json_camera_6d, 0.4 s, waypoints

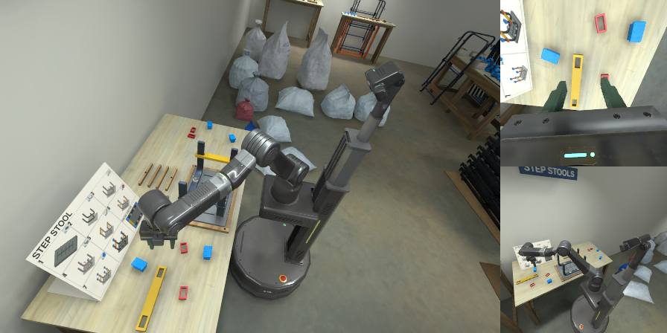R -301 270 874, -15 71 69, 98 4 18, 56. Base. Camera 1047, 16 -71 -68
{"arm": {"position": [-0.301, 0.270, 0.874], "rotation": [-0.102, -0.705, 0.701, 0.983, 0.036, 0.180], "gripper": 0.056}, "base": [0.000, 0.000, 0.000]}

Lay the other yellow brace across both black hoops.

{"arm": {"position": [-0.338, 0.390, 0.867], "rotation": [0.069, -0.682, 0.728, 0.985, 0.163, 0.060], "gripper": 0.056}, "base": [0.000, 0.000, 0.000]}
